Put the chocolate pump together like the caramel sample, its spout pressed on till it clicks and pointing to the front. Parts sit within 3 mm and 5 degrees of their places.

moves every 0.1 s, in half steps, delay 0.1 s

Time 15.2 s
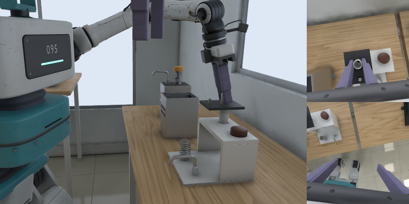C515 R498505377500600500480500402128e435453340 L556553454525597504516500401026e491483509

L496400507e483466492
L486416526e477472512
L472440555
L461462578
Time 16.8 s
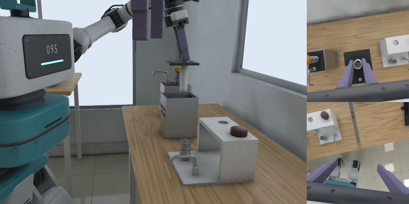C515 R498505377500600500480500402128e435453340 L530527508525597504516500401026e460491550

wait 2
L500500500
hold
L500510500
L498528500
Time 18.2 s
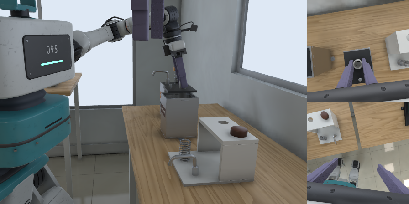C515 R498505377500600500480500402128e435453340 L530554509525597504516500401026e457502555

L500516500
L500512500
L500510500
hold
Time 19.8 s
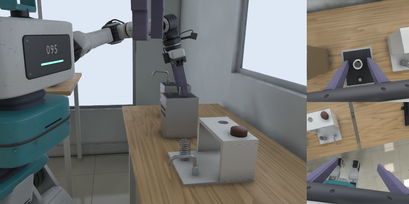C515 R498505377500600500480500402128e435453340 L530560509525597504516500401060e457504555

L499458485
L498454459
L498462432
L496480411
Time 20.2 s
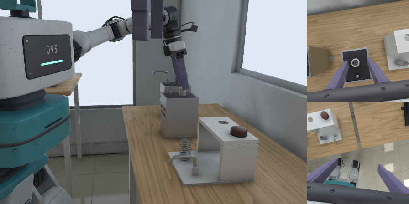C515 R498505377500600500480500402128e435453340 L530552505525597504516500401060e459500553

L496496401
L497500399
L495502399
L495504399e548460438
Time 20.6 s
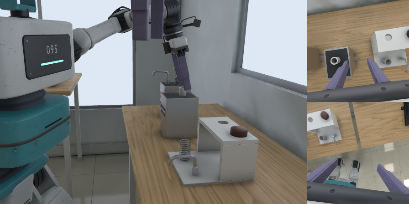C515 R498505377500600500480500402128e435453340 L529549484525597505516501401060e470490543

L496514401e547464434
L498524403e547474432
L496542411e544488436
L496558423
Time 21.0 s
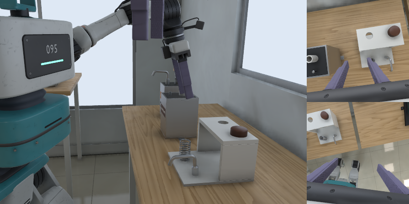C515 R498505377500600500480500402128e435452340 L527552463525597505516501401060e481483528

L498574442
L500584461
L500580480
L500564492
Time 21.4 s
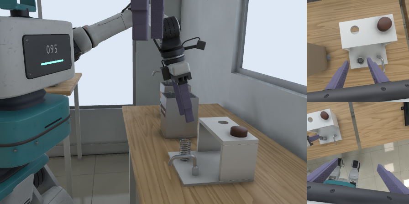C515 R498505377500600500480500402128e435452340 L527568449525597505516501401060e489486516

L498542498
L500520500
L500508500
hold
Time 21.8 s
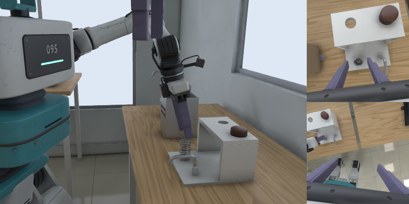C515 R498505377500600500480500402128e435452340 L526578448525597504516500401060e492490515

hold
hold
hold
L500514500e501498496
L502532500
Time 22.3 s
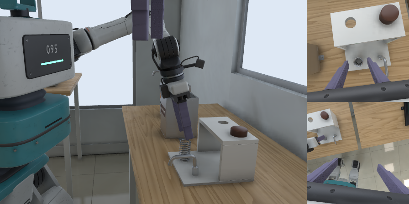C515 R498505377500600500480500402128e435452340 L526578448525597504516500401060e492490515

L502546500
L500550500
L500540500
L500526500
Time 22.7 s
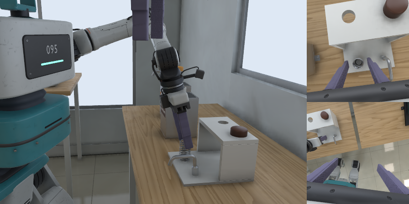C515 R498505377500600500480500402128e435453340 L527587448525597504516500401060e494493513

L500512500
hold
L500500500
hold
L500500500500500500470
hold
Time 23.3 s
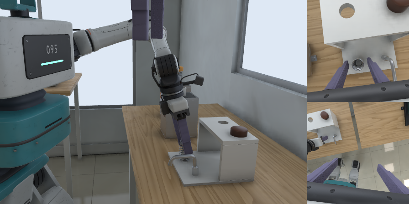C515 R498505377500600500480500402128e435453340 L527590448525597504516500401060e495495513

hold
hold
L500500500500500500493
hold
